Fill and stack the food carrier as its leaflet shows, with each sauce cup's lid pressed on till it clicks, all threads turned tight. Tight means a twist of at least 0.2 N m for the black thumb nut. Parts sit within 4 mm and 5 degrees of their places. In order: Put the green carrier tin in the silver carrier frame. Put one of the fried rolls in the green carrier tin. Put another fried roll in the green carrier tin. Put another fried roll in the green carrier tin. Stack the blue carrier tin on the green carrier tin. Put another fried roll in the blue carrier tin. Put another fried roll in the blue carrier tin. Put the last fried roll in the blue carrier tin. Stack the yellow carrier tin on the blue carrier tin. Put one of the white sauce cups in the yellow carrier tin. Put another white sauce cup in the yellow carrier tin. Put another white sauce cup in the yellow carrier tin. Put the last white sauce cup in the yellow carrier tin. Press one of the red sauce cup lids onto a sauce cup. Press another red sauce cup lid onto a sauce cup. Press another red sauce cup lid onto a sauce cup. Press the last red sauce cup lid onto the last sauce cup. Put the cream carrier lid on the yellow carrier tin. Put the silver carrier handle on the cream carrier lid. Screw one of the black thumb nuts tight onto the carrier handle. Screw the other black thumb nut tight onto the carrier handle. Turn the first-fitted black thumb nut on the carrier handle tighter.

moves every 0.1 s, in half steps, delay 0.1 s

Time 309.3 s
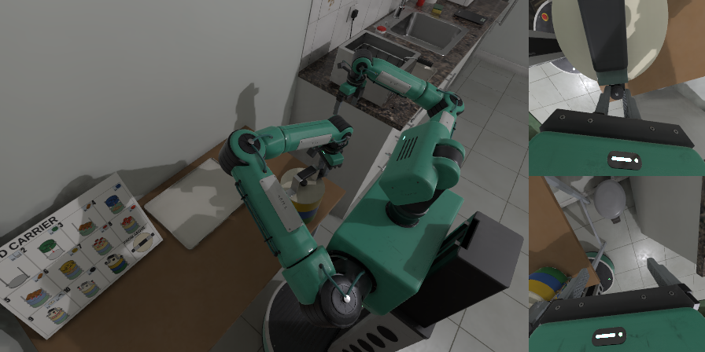C551 R606698508500600500575500566109e691669484 L578715434500600500470500596023e503640381

L500498497500488500500
hold
hold
hold
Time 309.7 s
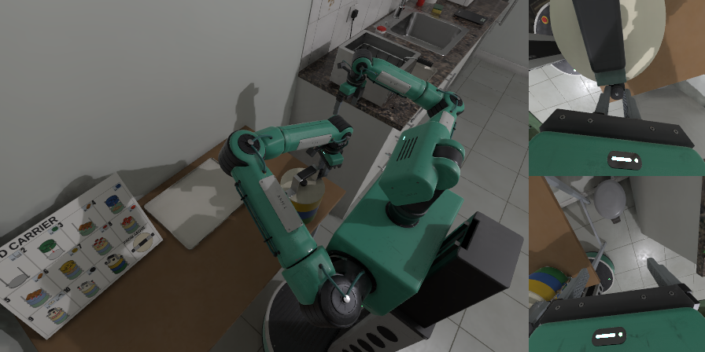C551 R606698508500600500575500566109e691669484 L578715434500600500466500594023e503640381

hold
L500498497500526500500
L500498497500554500500
L500498497500566500500
L500498497500566500500
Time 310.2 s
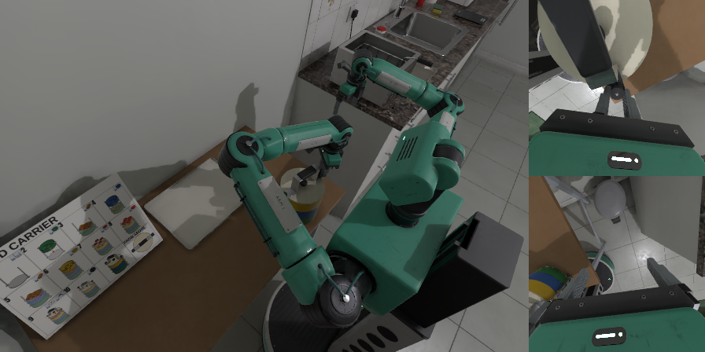C551 R606698508500600500575500566109e691669484 L578715434500600500497500600023e502643381

L500498497500568500500
L500498497500562500500
L500498497500538500500
L500498497500516500500
